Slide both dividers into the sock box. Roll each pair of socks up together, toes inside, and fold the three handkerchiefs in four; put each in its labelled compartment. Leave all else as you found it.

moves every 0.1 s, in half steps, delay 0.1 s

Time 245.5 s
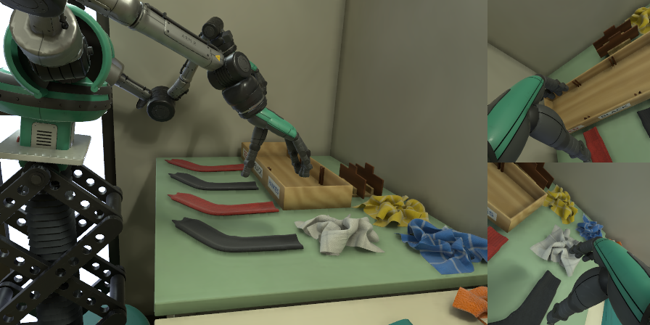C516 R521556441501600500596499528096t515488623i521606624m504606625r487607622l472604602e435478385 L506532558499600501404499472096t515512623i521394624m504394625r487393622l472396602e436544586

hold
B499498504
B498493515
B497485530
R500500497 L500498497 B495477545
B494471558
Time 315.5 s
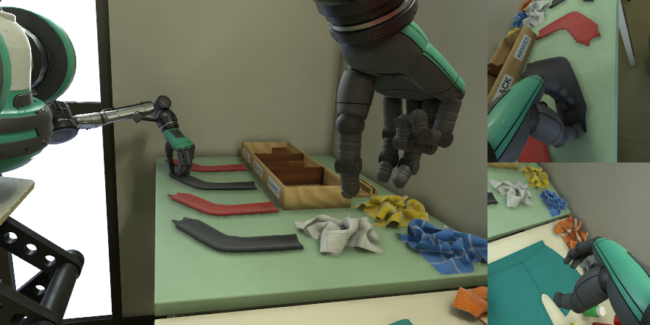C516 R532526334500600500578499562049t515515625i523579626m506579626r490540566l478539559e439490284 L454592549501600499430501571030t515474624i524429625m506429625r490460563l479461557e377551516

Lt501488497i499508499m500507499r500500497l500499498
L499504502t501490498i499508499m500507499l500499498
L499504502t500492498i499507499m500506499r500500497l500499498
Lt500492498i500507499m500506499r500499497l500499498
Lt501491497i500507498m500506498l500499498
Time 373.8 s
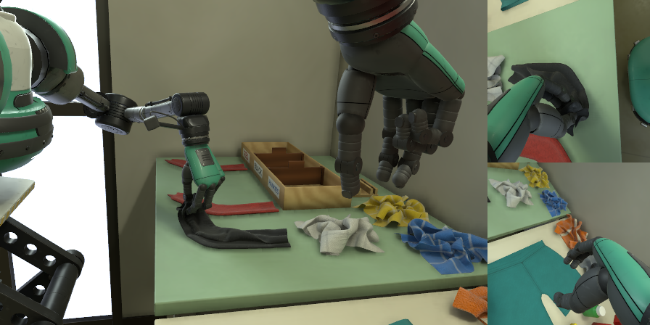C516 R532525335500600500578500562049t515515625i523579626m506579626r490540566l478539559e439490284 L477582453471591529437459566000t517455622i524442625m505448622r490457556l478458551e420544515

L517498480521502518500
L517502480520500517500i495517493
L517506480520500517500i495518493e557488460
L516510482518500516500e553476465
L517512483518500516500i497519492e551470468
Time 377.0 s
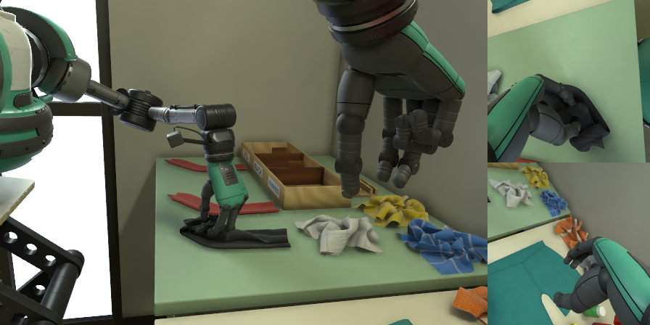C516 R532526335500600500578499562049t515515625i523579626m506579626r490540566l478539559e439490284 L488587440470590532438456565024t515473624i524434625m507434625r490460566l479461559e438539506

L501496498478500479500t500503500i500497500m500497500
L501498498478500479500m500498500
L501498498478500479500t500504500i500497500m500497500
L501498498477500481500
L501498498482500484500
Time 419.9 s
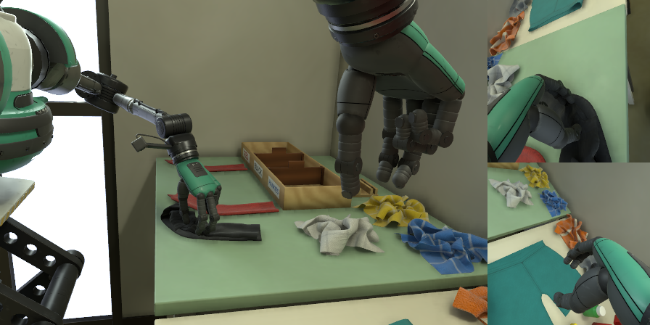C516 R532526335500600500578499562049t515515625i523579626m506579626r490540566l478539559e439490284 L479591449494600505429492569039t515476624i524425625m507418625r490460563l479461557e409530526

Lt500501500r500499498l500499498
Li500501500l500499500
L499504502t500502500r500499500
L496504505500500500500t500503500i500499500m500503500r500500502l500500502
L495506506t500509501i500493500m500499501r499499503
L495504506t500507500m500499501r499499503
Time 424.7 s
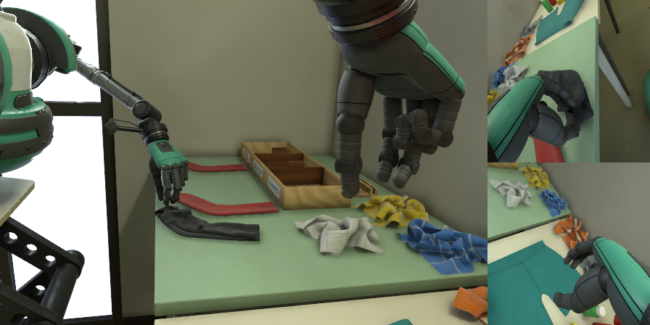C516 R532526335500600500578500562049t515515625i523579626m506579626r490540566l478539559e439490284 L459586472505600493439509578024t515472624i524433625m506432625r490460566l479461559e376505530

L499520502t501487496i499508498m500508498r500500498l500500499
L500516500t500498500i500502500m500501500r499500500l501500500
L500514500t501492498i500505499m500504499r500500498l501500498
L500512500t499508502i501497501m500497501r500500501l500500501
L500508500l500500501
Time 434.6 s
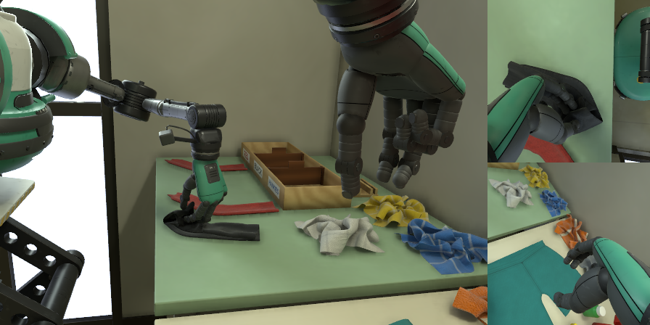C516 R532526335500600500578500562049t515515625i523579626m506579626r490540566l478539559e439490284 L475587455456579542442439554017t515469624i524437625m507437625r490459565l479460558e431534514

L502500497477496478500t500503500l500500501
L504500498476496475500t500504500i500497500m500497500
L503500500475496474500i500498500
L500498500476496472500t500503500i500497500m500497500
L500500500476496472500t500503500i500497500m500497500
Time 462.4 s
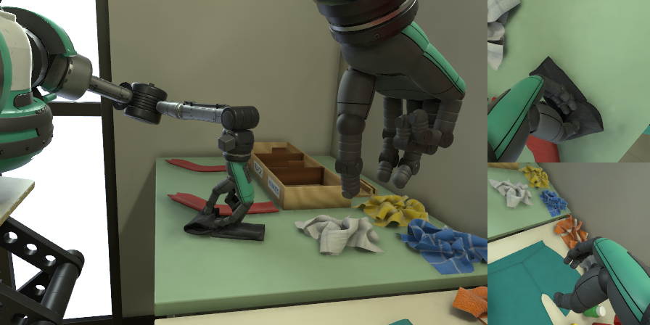C516 R532526335500600500578500562049t515515625i523579626m506579626r490540566l478539559e439490284 L490587450439578514424437517016t515469625i524439625m507438625r490460565l479461559e440534506

L504500498494500478500i500498500m500499500
L504500498494498478500t500502500i500497500m500497500
L503500500495498476500m500498500
L503498500493500475500t500503500i500497500m500497500
L502500501495500474500m500499500
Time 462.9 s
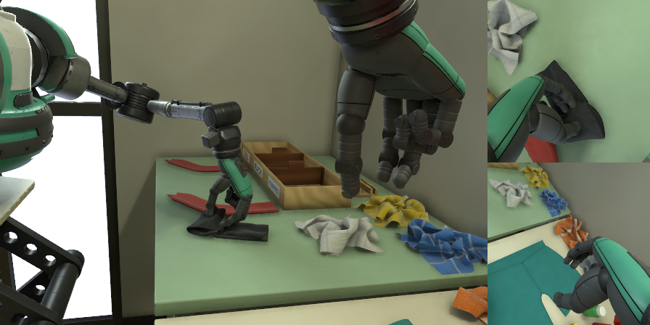C516 R532526335500600500578500562049t515515625i523579626m506579626r490540566l478539559e439490284 L492587450455589510413454519022t514472625i523435625m506434625r490460566l479461559e434535511

L503500500493500472500t501503500i500497500m500497500
L501498498493498472500t501501500i500498500m500499500
L501500498493498472500t500503500i500497500m500497500
L502500501495498474500t500502500i500499500e467496521
L502500501495500474500t500503500i500497500m500497500
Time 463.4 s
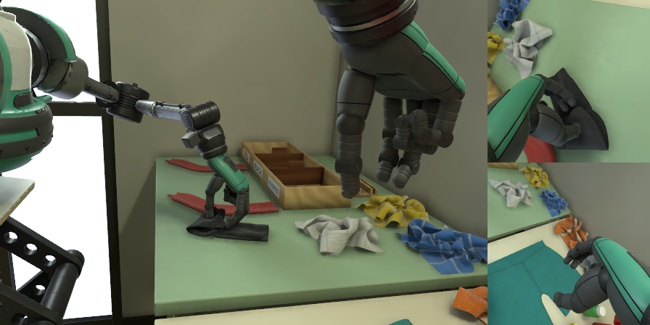C516 R532526335500600500578499562049t515515625i523579626m506579626r490540566l478539559e439490284 L494587449477597505405477520029t515475625i523431625m506431625r490460566l479461559e426536517

L502498501493500475500
L498502499495500484500
L500500500
hold
hold
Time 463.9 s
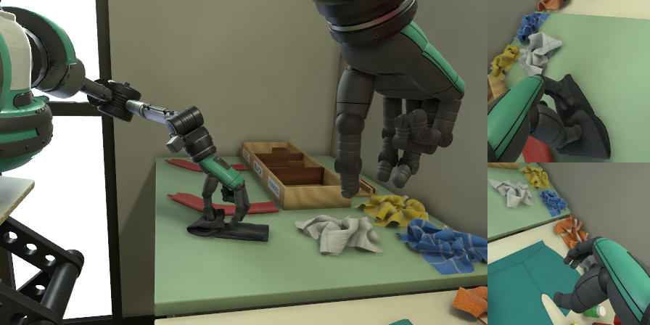C516 R532526335500600500578500562049t515515625i523579626m506579626r490540566l478539559e439490284 L494587449494600501402494520034t515478625i523428625m506428625r490460566l479461559e420535520

L500500500
hold
L497494500t500499500i500501500m500501500
L494484501
L492474501
L492470501i500501500
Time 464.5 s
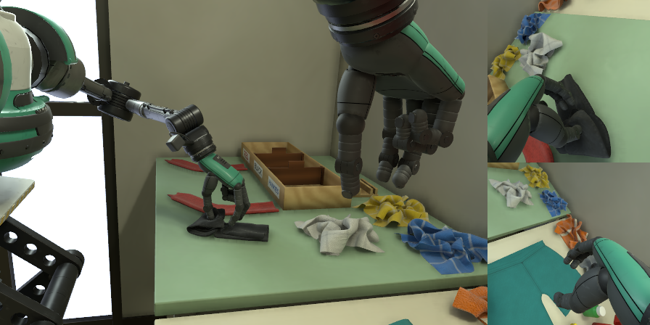C516 R532526335500600500578500562049t515515625i523579626m506579626r490540566l478539559e439490284 L494586449494600501402494520033t515477625i523429625m506429625r490460566l479461559e420535520

L488476503499504494500t500499500m500501500
L478486506496508485500
L470496507493514475500i500501500
L465500507491516471500
L465502507491516471500t500499500i500501500m500501500
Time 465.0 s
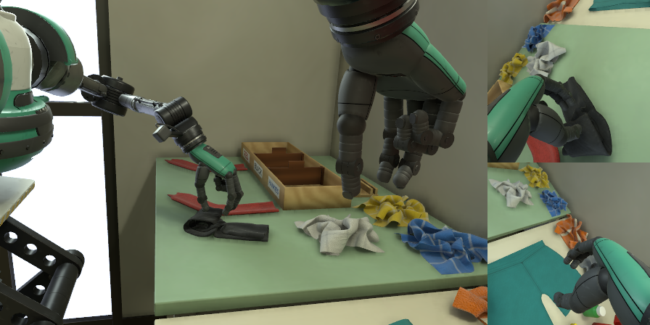C516 R533526335500600500578500562049t515515625i523579626m506579626r490540566l478539559e439490284 L490582450503600499403503525031t515476625i523430625m506430625r490460566l479461559e413532524

L467502508491516471500
L470504507492514477500
L472508507
L476512505
L479514505
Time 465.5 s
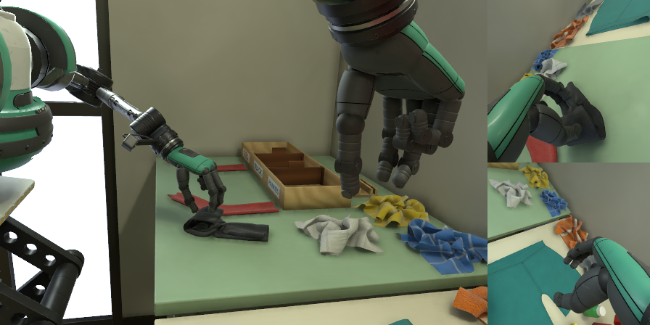C516 R532526335500600500578499562049t515515625i523579626m506579626r490540566l478539559e439490284 L483582452523597491410524536030t515476625i523431625m506431625r490460566l479461559e397526529

L483512503
hold
hold
hold
L497502508500500503500t500501500i500499500m500499500
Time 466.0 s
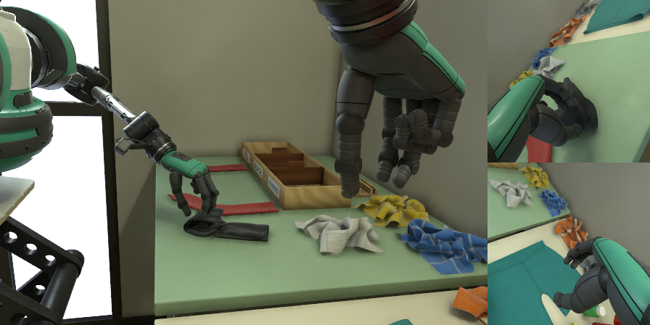C516 R532526335500600500578500562049t515515625i523579626m506579626r490540566l478539559e439490284 L480585452523597491410524536030t515476625i523431625m506431625r490460566l479461559e394525530

L492502514502500504500t500502500i500498500m500498500
L489502519504500505500m500498500
L490502517504502505500
hold
L498500503499500502500
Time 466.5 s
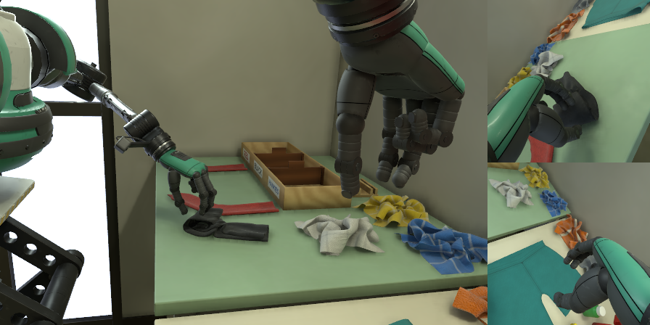C516 R532525335500600500578499562049t515515625i523579626m506579626r490540566l478539559e439490284 L478585456519598493409520537033t515477625i523429625m506429625r490460566l479461559e392523530

hold
hold
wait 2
L500504500t500499500i500501500
L500508500t500500499i501500500
L500512500502500501500
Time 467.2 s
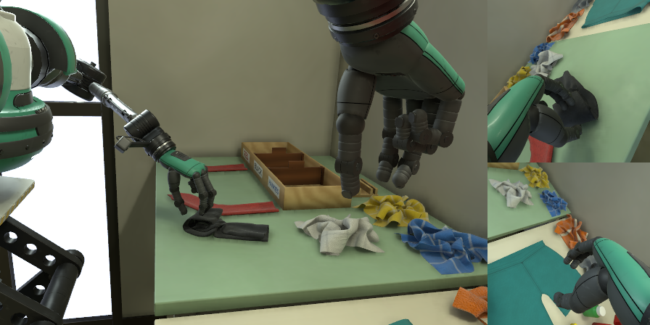C516 R532526335500600500578500562049t515515625i523579626m506579626r490540566l478539559e439490284 L478586456519598493409520536033t515477625i523429625m506429625r490460566l479461559e392522530

L500512500t500501500i500499500
L500512500
L498510499
L498512499
L498512499
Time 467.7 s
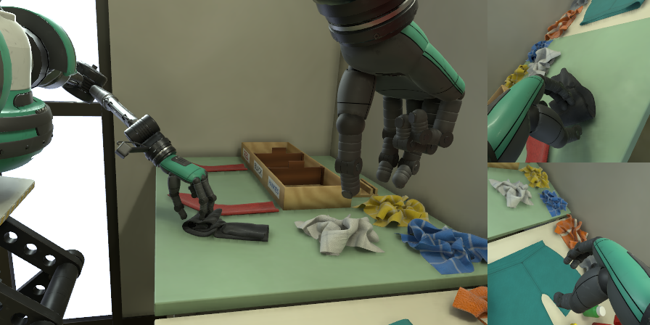C516 R532526335500600500578500562049t515515625i523579626m506579626r490540566l478539559e439490284 L478589456518598493409519536034t515478625i524428625m506429625r490460566l479461559e393524530

L500514500
L500512500
L499508502
hold
hold
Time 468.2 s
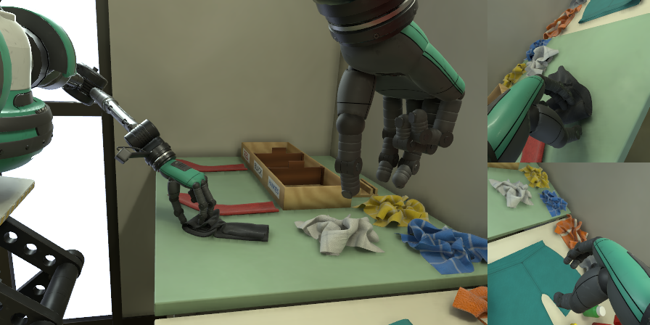C516 R532526335500600500578499562049t515515625i523579626m506579626r490540566l478539559e439490284 L478591456518598493409520536034t515478625i524428625m506429625r490460566l479461559e393525530

Li500501500
hold
hold
L500502500m500499500
hold
hold
hold
L500502500
hold
Lm500500501
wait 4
L503502500t500496499i500502499m500502499
Lt501492499i500504500m500504499r500500498l500500499
L506502499497500500500t501486497i499507499m500507498r500500497l500500497
L504502498t502478494i499511498m500511497r500500497l501500497
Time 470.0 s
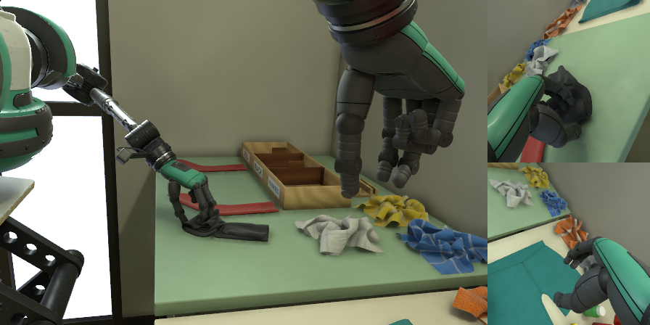C516 R532526335500600500578499562049t515515625i523579626m506579626r490540566l478539559e439490284 L478591456518598493409520536029t515474624i524430625m506430625r490460566l479461559e393525530

L504502498t499503501i500501500m500500501r500500502l501500502
L504502498t499505502i500500501m500499501
L506500499t500496499i499505499m500504499r500499500l500500501
L507502498t502478491i499512496m499510496r500500497l500500497
L507502498t504470486i498516494m499514494r500500497
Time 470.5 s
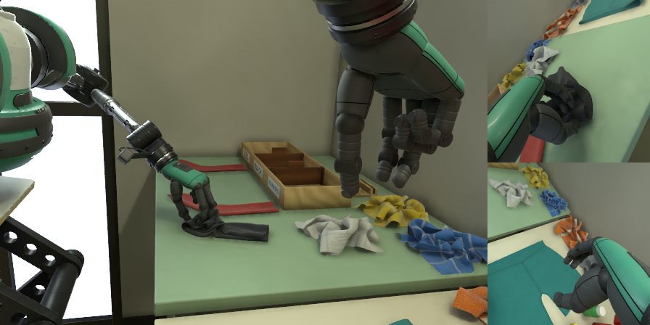C516 R532525335500600500578499562049t515515625i523579626m506579626r490540566l478539559e439490284 L479591455518598492409520536014t515466623i523437625m506437623r490459566l479461559e394526529

L506502499t503479490m499511496r500500497
L506500499t503477489i498514495m500511496r500500497l501499498
Lm500511495l501499498
L507502498t503475488i498516495m500513495r500500497l500499498
L507502498t503475487l500500498
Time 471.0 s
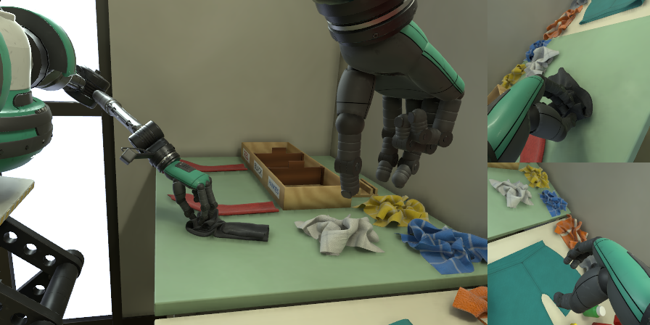C516 R532525335500600500578499562049t515515625i523579626m506579626r490540566l478539559e439490284 L480592455518598492409520536001t516457621i523440624m506442623r490460561l479460555e395527529

L507500498t503474487i498517494m499514494r500499497l500500498
L504500498t503473486i498518493m499514493l500499498
L504502498t503472485i497518493m499515493
Lm498515493r499499499l500499499
Lt503471485r499499499l500499499
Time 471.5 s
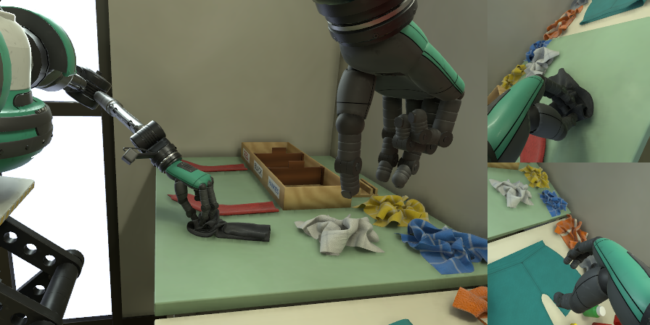C516 R532526335500600500578499562049t515515625i523579626m506579626r490540566l478539559e439490284 L481591454518598492409520536001t517458622i525442625m509443624r490459557l479459552e396528529

Li497518492
L502502501m499515492r500499499
Lt504470484i496519492
hold
Lm501514493
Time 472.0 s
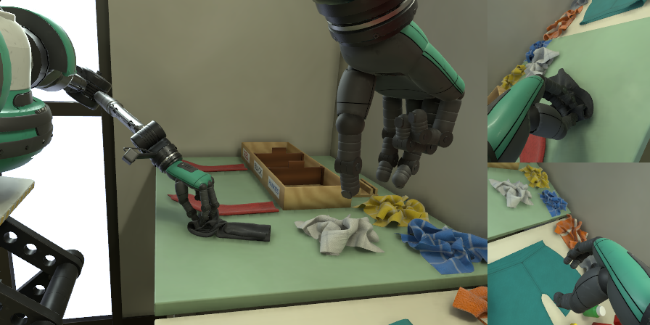C516 R532526335500600500578499562049t515515625i523579626m506579626r490540566l478539559e439490284 L482591454518598492409520536000t517458622i525442625m504445623r490457556l478458551e396528529

hold
hold
hold
Li499521492
L501502498502500501500
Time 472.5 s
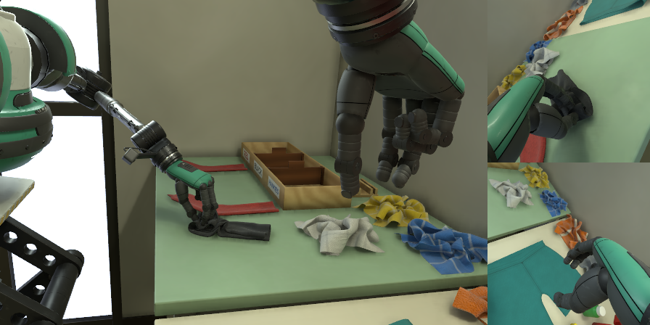C516 R532525335500600500578499562049t515515625i523579626m506579626r490540566l478539559e439490284 L482591454518598492409520536000t518458622i522441626m508445624r490457556l478458551e396528529

L507496498504498508500t501469483m497515492
L511490496508498516500t501468483
L514484495509498522500m499515492
L514484495509498522500m503509495
L514482495509496522500m502509495
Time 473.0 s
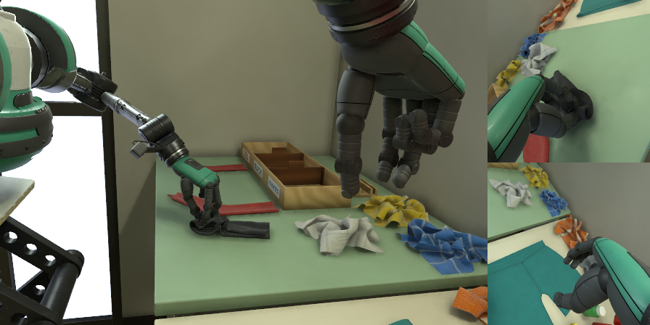C516 R532526335500600500578500562049t515515625i523579626m506579626r490540566l478539559e439490284 L483589454508600497407508535000t519457623i529444626m503451622r490457556l478458551e401529528

L512482494509496522500t501469483m501511495
L515484493511496523500i491519492m501511494
L518488493509498524500t501468482
L519490494510498527500
L518490493510496527500
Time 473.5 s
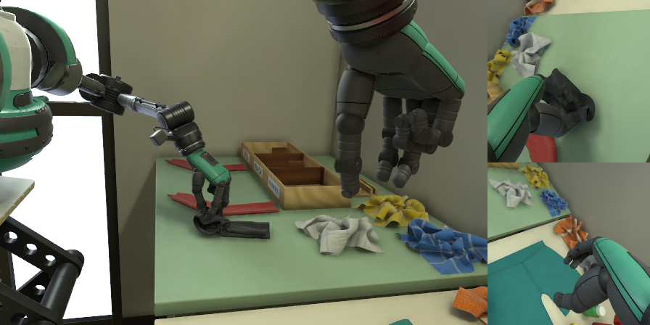C516 R532525335500600500578500562049t515515625i523579626m506579626r490540566l478539559e439490284 L486586453488599504406487533000t519457623i530445625m504451622r490457556l478458551e413532524

L518490493508496526500m501511494
L518490493509496524500
L518490496509496524500
L516490495510496527500t501467482m499512493
L516494495508498526500
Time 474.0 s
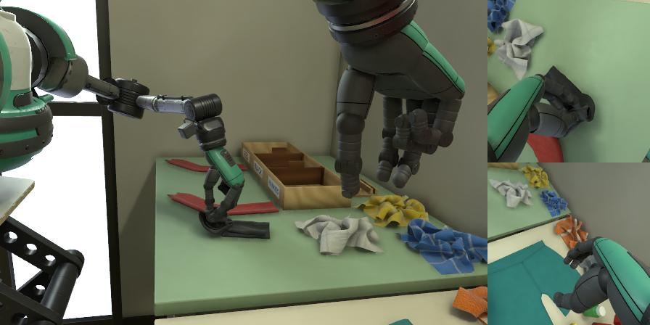C516 R532526335500600500578500562049t515515625i523579626m506579626r490540566l478539559e439490284 L490583451466593511411464527000t520457623i531445626m506451623r490457556l478458551e427533517

L518498493508498523500
L516502495507496520500
L516502495507496520500
L516502495506496522500i489519492
L516502495506496522500t501467481
